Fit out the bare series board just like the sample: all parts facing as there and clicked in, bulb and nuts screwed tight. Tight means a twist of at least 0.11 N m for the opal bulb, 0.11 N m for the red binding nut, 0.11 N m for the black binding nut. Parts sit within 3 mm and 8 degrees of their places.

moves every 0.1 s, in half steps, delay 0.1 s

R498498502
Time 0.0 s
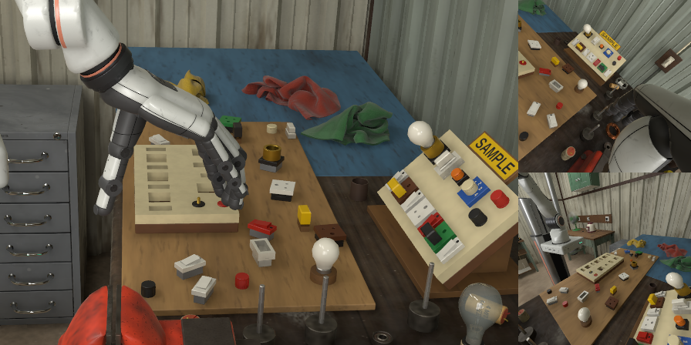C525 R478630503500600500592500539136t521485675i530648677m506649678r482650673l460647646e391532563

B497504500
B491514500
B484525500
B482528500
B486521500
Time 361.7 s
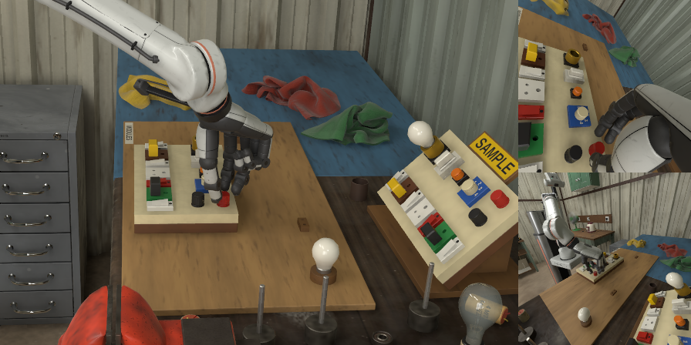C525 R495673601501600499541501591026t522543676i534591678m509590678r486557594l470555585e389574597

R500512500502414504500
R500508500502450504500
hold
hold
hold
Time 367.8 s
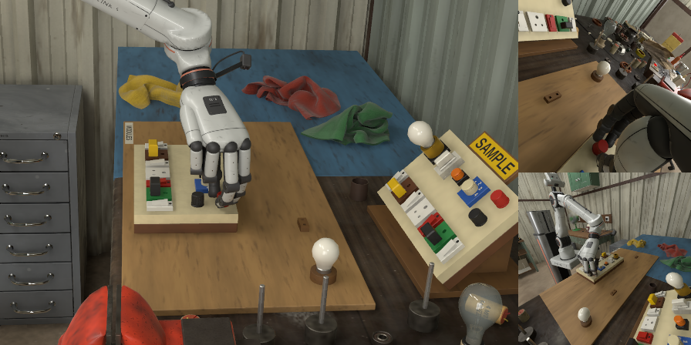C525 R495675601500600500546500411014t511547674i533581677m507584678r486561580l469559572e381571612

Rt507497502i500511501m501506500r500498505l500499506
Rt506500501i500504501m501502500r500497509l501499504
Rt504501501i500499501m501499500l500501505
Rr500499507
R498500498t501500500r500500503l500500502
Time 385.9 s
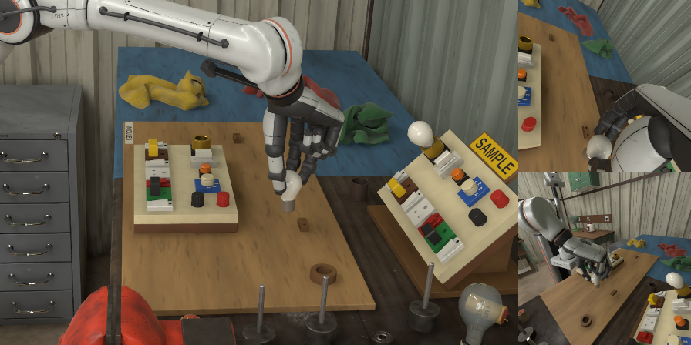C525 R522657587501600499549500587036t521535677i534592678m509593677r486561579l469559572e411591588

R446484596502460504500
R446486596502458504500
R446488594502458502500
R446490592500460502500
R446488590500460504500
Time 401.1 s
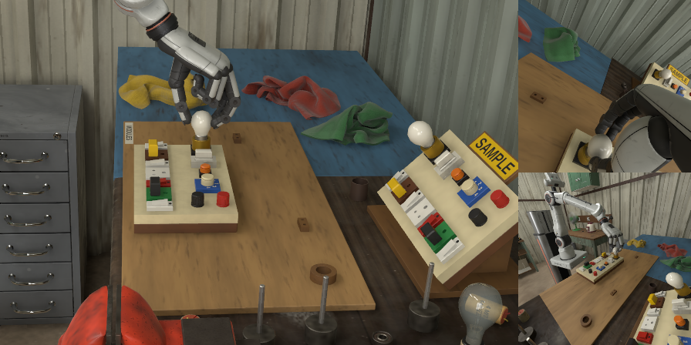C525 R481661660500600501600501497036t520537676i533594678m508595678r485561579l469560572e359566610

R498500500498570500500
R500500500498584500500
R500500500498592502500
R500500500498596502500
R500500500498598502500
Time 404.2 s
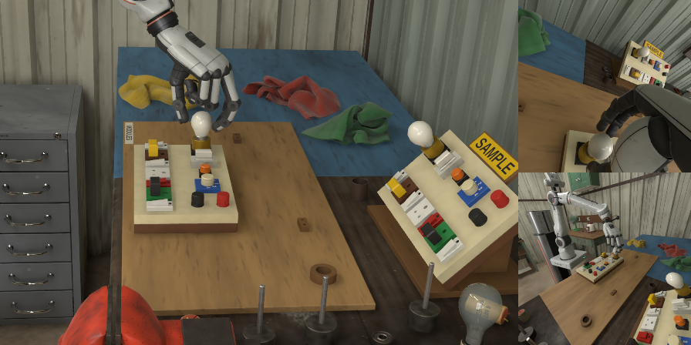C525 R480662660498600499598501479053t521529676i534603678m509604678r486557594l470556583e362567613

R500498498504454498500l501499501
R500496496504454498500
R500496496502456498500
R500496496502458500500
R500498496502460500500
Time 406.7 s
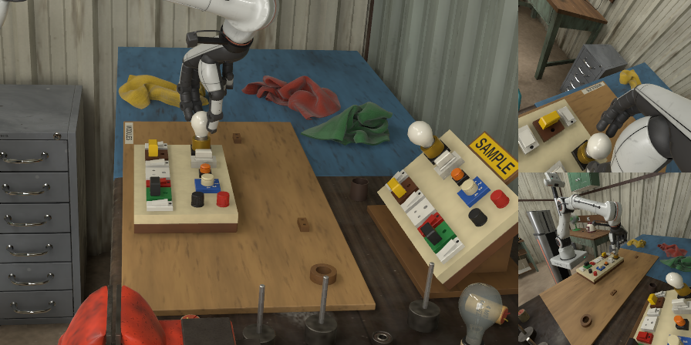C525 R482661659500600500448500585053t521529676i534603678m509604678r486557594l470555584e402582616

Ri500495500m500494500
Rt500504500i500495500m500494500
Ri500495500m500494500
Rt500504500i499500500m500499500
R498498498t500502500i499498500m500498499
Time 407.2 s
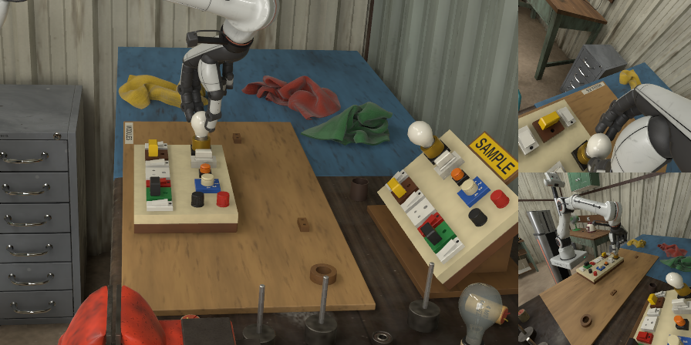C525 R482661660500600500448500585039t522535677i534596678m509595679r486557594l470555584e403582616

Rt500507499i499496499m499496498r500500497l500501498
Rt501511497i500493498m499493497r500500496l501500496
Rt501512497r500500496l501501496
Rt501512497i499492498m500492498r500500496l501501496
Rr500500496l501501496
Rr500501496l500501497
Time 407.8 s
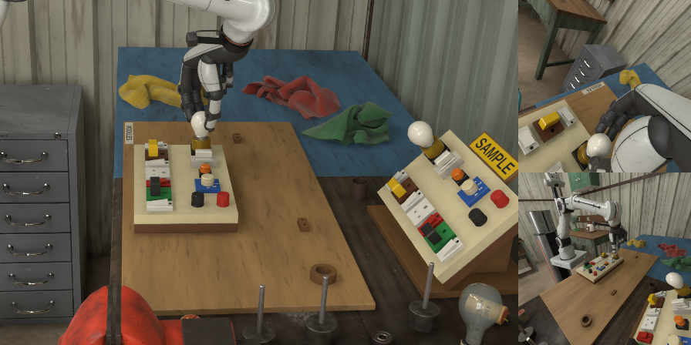C525 R481661660500600500448500585037t522537676i534595678m509594678r486557589l470556580e402582616

Ri499493499r500501496l500501497
R498498500500512500500
R498498498500530500500m500493498r500501496l500501497
R498498498500556500500
R498498498500580498500r500501497l500501498
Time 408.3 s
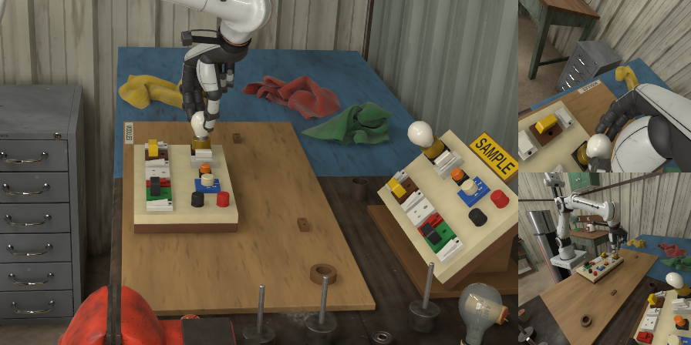C525 R481661660499600499457500590037t521536676i534595678m509594678r486558583l470558575e400580615

R498498498500590498500r499502498l500501498
R498498498502588496500
R498498498502586496500
R498498498500576496500
R498498498500564496500
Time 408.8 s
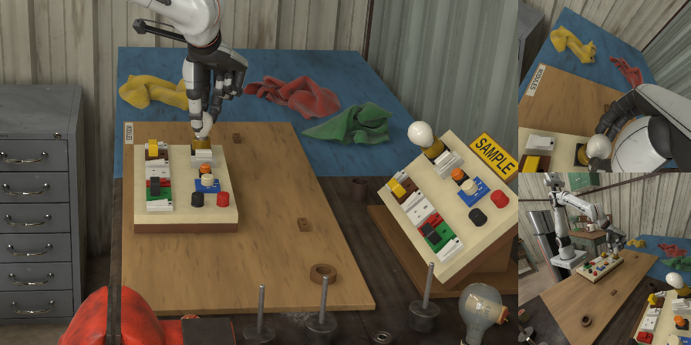C525 R481662660498600500534501594037t521536676i534594678m509593678r486560580l469559572e378570611

R496498500500560496500
R496500500498554496500
R496500500498546498500
R498500500498542498500
R498500500498540498500
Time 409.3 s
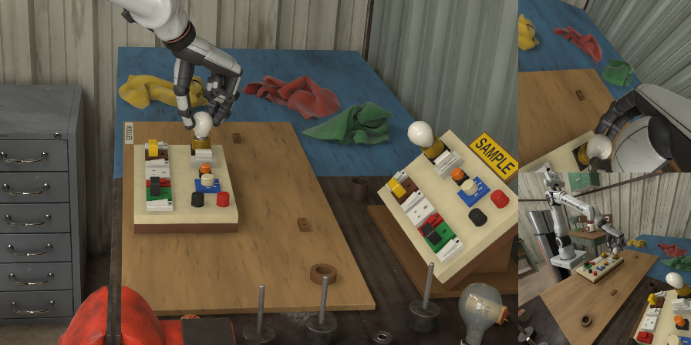C525 R481662659499600500578501563037t521536676i534594678m509593678r486560580l469559572e364567610

R498500500498540498500
R498500500500542498500
R498500500498542498500
R498500500498540500500
R498500500498540500500
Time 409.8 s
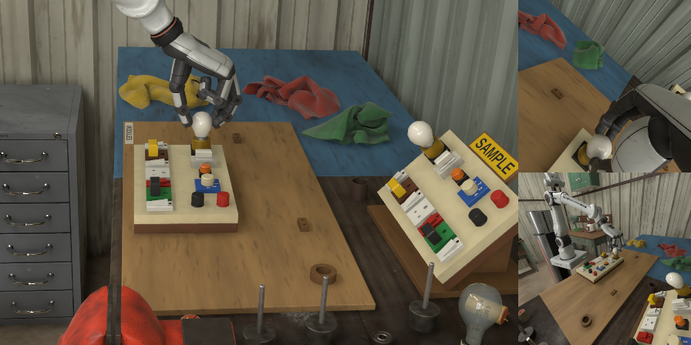C525 R481662659500600501596500528037t521536676i534594678m509593678r486560580l469559572e359566609

R498500500498542500500
R498500500498550500500
R498500500498558500500
R498500500498562500500
R500500500498574500500
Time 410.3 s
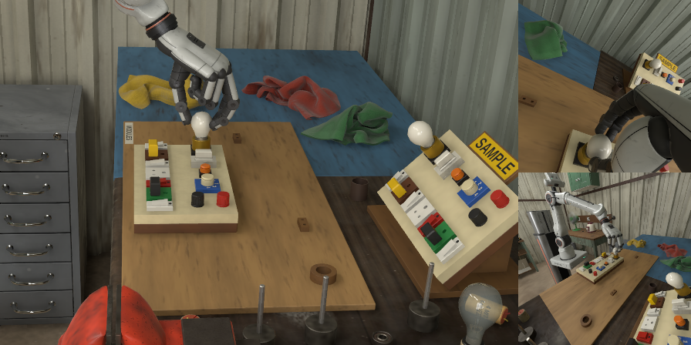C525 R481662659500600501599500483036t521536676i534594678m509594678r486560580l469559572e361567612

R500500500498588502500
R500500502498594502500
R500500502496596502500
R502500502496596502500
R502500500498596502500
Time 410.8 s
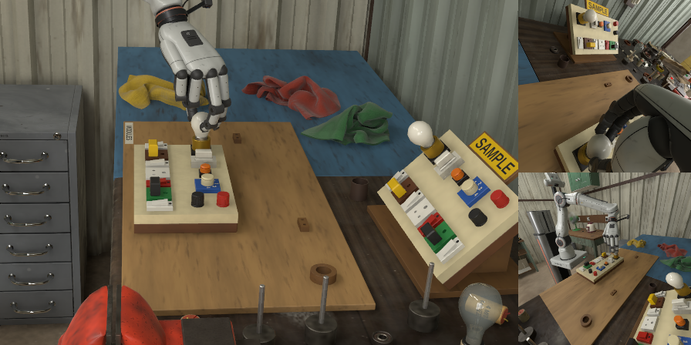C525 R481662659501600501555500417036t521536676i534594678m509593678r486560580l469559572e377571625

R500500500500596502500
R500500500500596504500t504513498r500501499
R502500500500580504500
R502502500500546502500
hold
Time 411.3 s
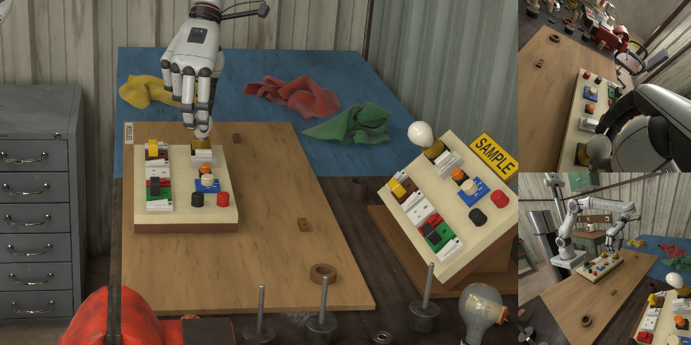C525 R481662660501600500472500404036t521537676i534594678m509594678r486561580l469560572e399585637

hold
R500500498t502510498m500494498
R500500498502498500500t501505499i500497499m500497499
R500500498502494500500t500499500i500501500m500501500
R500500498500490500500i500501500m500501500
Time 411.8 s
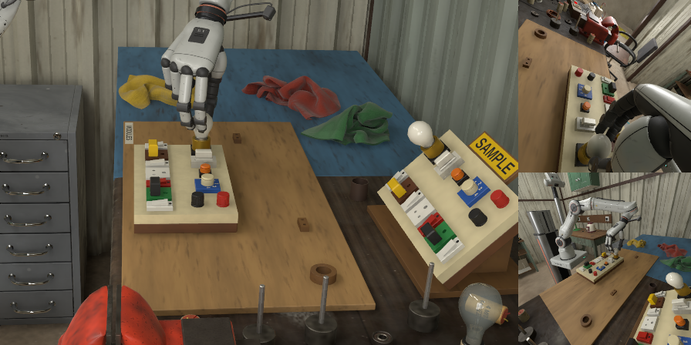C525 R481662660500600500467500405037t521536677i534595678m509594678r486561579l469560572e400586638

R500500498500482500500t500498500i500502500m500502500
R498500498500472500500t500498500i500502500m500502500
R498498498500444500500t500496500i500504500m500504500
R498496498500416500500t500493500i500507500m500508500r500497504l501498505
R498494498500404498500t500495500i500505500m500506500r500497509l500498505
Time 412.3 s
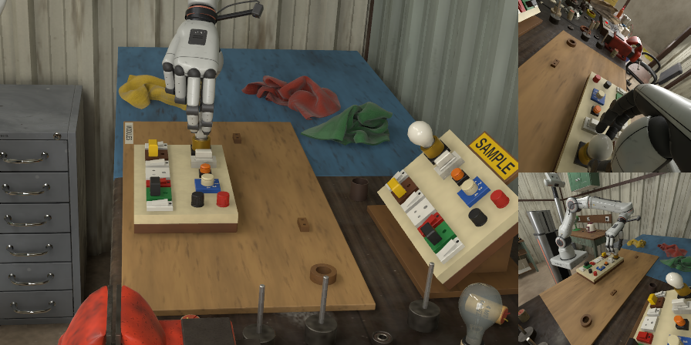C525 R481662660499600500502500400046t521532677i534600678m509599679r486561580l469559572e394582635

R498494498502402498500t500498500m500503499r500497509l501497508
R498496500502404498500r500500503l500499505
R498496500502404498500r500500503l500501504
R496496498502404498500r500500503l501500502
R496496498502404496500r500499504l501500502
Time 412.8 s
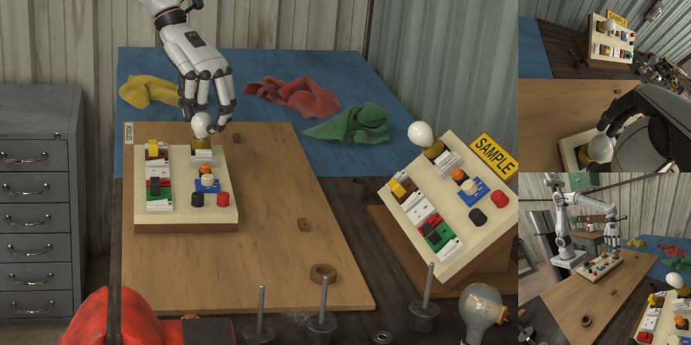C525 R481662660498600499581501442053t521529677i534603678m509604678r486558589l469557581e372569621

R496496496504418496500r500500503
R496496496504436498500r500500502l500499502
R498496498502448498500
R500496498502452498500r500500501
R500496496502454498500l501500501
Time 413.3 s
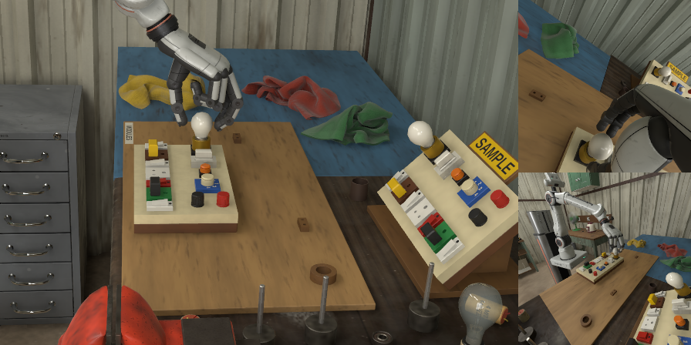C525 R480662660499600499600501505053t521529677i534603678m509604678r486557593l469556584e360566611

R500496496504458498500
R500496496504460498500
R500498496502460500500
R500498498502458500500
R502498498502458500500
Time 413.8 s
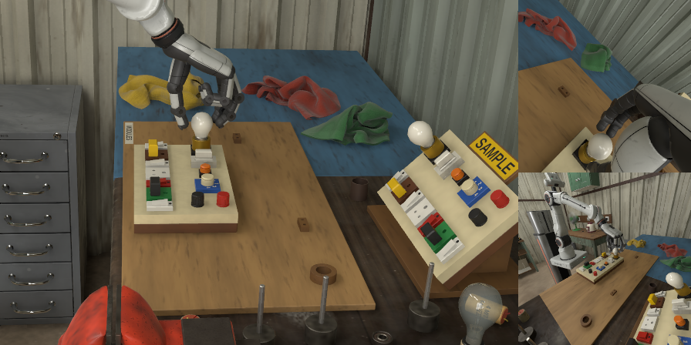C525 R481662659500600499590501544053t521529677i534603678m509604678r486557594l470556585e359566609

R500498498502456500500
R500500498502456502500
R500498500502456502500
R500498498502452502500
R500496498502442500500
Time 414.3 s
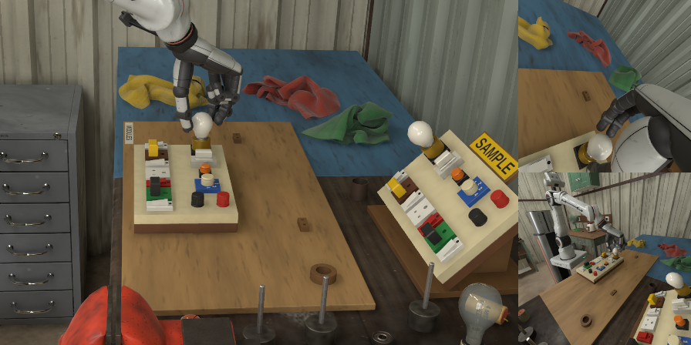C525 R481662659500600499564501577053t521529677i534603678m509604678r486557594l470556585e366567610

R500498498502434502500
R500500500502430502500
R500500500502420502500
R500498498500410504500
R500500498500406504500
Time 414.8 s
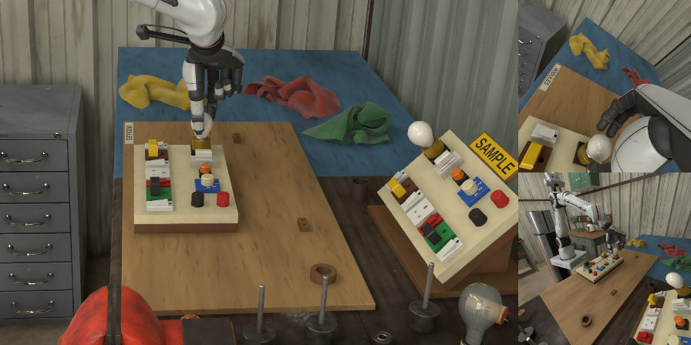C525 R481662659502600500501500600053t521529677i534603678m509604678r486557594l470556585e383571611

R500500500500408504500
R500500500500438506500
R500500500498474506500
hold
hold
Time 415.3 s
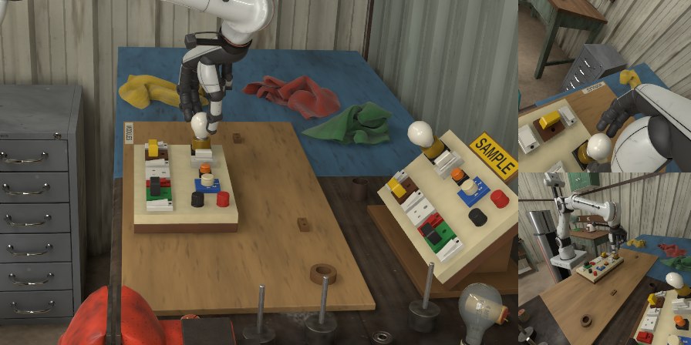C525 R481662659501600500448500585053t521529677i534603678m509604678r486557594l470556585e402581616

Rt501501500i500498500m500499500
R498498500t501505500i500494500m500496500
hold
Rt500505500i500494500m500496500
Rt500504500i500494500m500496500
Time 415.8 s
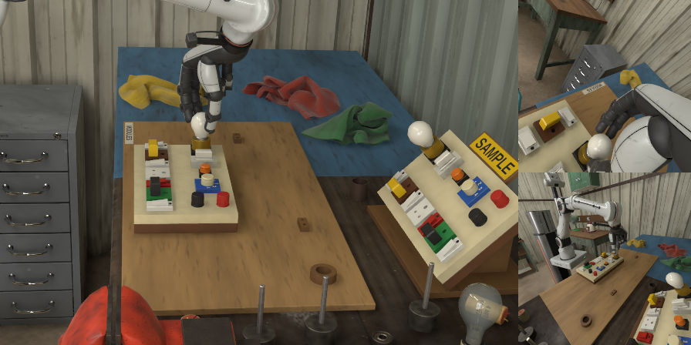C525 R481662659500600500448500586044t522533677i534598678m509600678r486557594l470556585e402582616

Rt500504500i500494500m500496500
Rt500499500i500499499m500496500
Rm500496500
Rm500499500
Rt500506499i499495499r500500499l500500499
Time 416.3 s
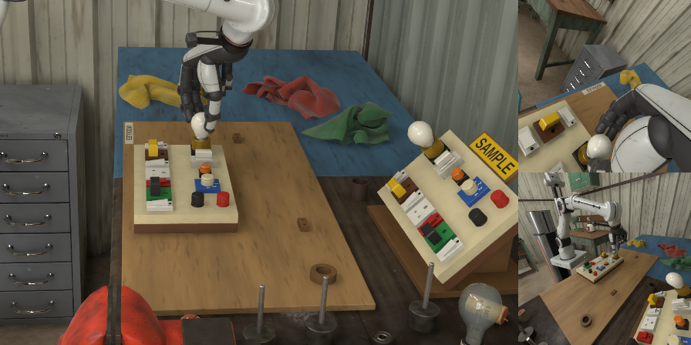C525 R481662660500600500448500586040t522534677i534595678m509595678r486557594l470556585e402582616

Rt500511498i499493499m500497498r500500496l500500496
R498498498500514500500t501513498i499492499m500495498l501500496
R498498498500534500500t501508499i499494499m500497499r500500496l501501496
R498498498500558498500t501508498m500497499r500500496l501501496
R498500498500580498500t502510498i499494499m500496499r500500496
R498500498502590498500t502512498i499493499m500495499r500501496l500501497
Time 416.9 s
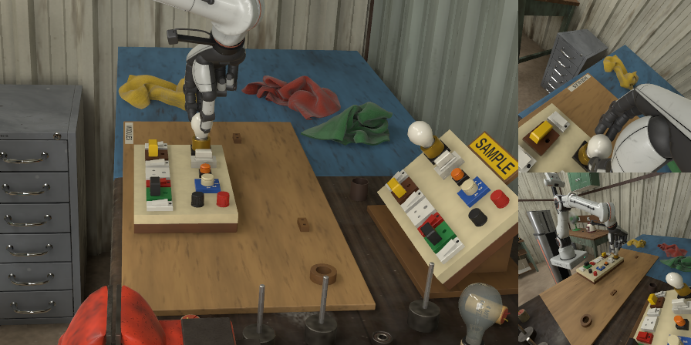C525 R481662660499600499478501598037t521536676i534594678m509595677r486557588l470557578e396578614

R498498498502590496500r500501496l500501497
R498500498500584496500r500501496l500501497
R498500498500572496500i499492498r499501496l500501497
R498500498500564496500
R496500498500560496500r499502498l500501498
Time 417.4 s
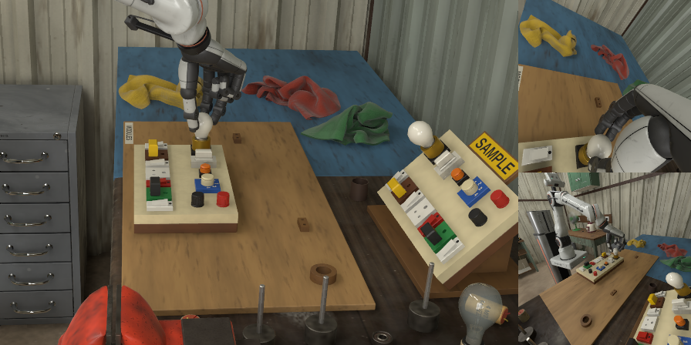C525 R481662659498600500553501585036t521536677i534593678m509595678r486558581l469559574e373569611

R496500498498552496500
R498500498498544498500
R498500498498542498500r500502499
R498500498498542498500
R498500498498542498500
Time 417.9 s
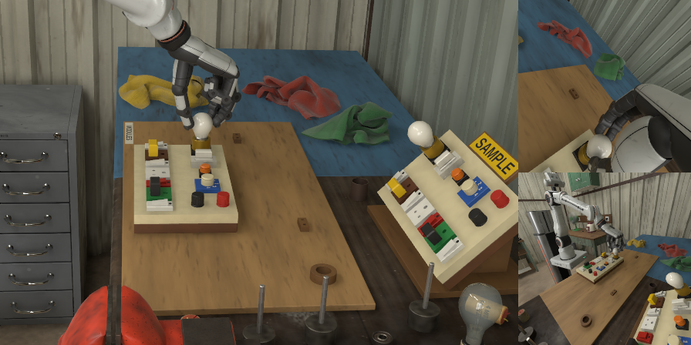C525 R481662659499600501585500552036t521537677i534594678m509595678r486561580l469559572e362567610

R498500498498540500500
R498500498498540500500
R498500500498540498500
R496500500498540498500
R498500498498540500500
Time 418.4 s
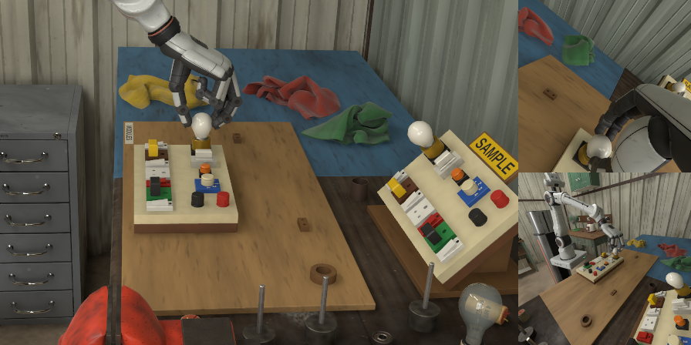C525 R481662659500600501599500516036t521537677i534594678m509595678r486561580l469559572e359566609

R498500498498550502500
R498500498498558500500
R498500500496562500500
R500500500496572502500
R500502498498586502500
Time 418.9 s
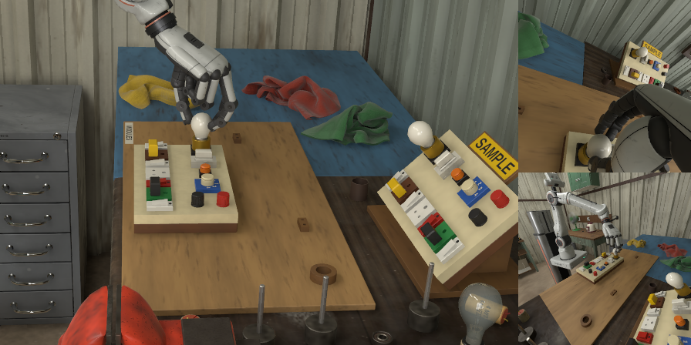C525 R481662659500600501594500465036t522537677i534594678m509595678r486561580l469559572e362567613

R500502498498596502500
R500502500498598502500
R500502500498598502500
R500502498498596504500
R500502498498596504500
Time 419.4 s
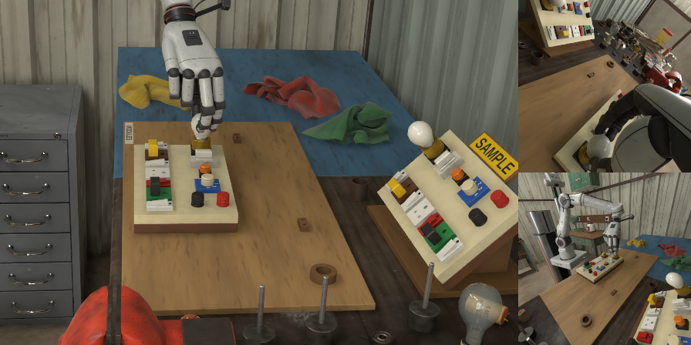C525 R481662660502600501531501405036t521537677i534593678m509594678r486561580l469559572e381573628

R500502498498594504500
R500502500500582502500
R500502500500546502500
hold
Rt504512497
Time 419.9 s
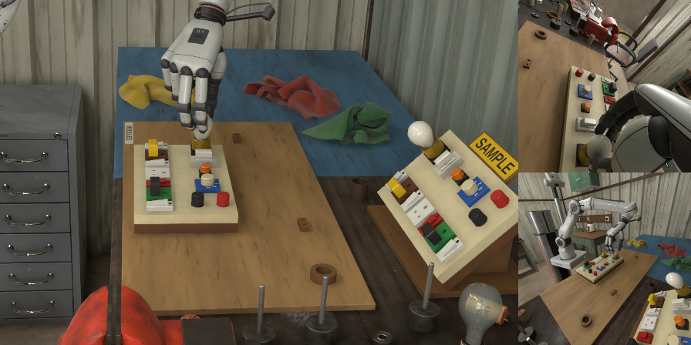C525 R481662660501600499466500406036t521537677i534593678m509594678r486561580l469559572e400586637

R498502498502500502500
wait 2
Rt501508498i499495498m500498499
R498500498500498500500t500502500i500499500m500499500
R498500498500494500500t500499500i500501500m500501500
R498500498500490500500t500499500i500501500m500502500
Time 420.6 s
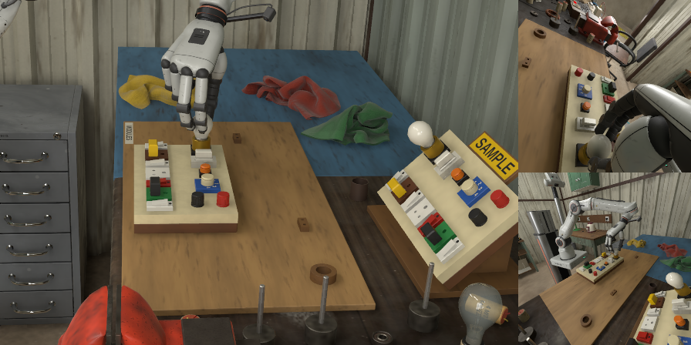C525 R481662660500600500467500406037t522536677i534594678m509594678r486561580l469559572e400586638

R500500498500482500500t500498500i500502500m500503500
R500500500502470500500t500498500i500503500m500503500
R498498500502444500500t500494500i500509500m500506500r500499502l500499502
R498496498500418500500m500506500r500500505l501496504
R496494498500404498500t500497500r500498505l500499506
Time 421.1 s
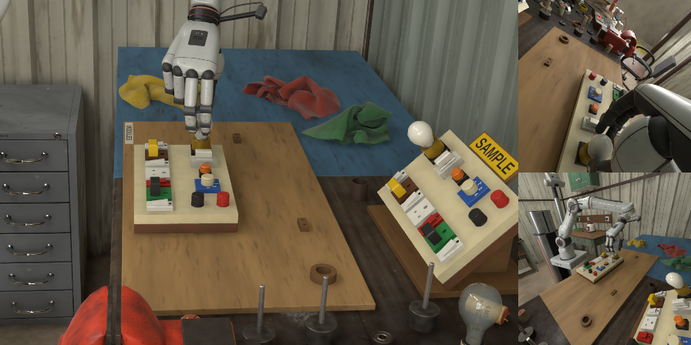C525 R481663660500600500493500400046t522532677i534599678m509599678r486561580l469559573e394582635

R496496500500402498500i499501500r500497509l501499504
R496496500502402498500l500501505
R498496498502402498500r500499507
R498494498502404498500r500500503l500500502
R498494498502404498500r500500502l501500502
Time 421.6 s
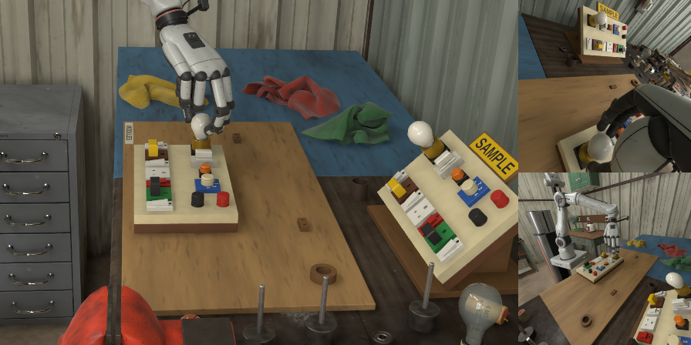C525 R481663659498600500575501434053t522529677i533604678m509603678r486557591l469557581e372569621

R498494498502416496500r500500501
R498496496504436496500l501500502
R498496498504450498500l500499501
R500496498504452498500l500499501
R500496496502454498500l500499501
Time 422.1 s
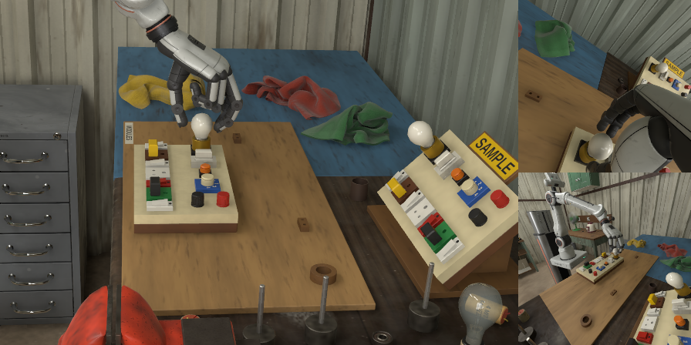C525 R480663660499600499600501500053t522529677i533604678m509603678r486557594l470557583e360566611

R500496496502458498500l501499501
R500496498502460500500
R500498498502460500500
R500498498502460500500
R500498496504458500500
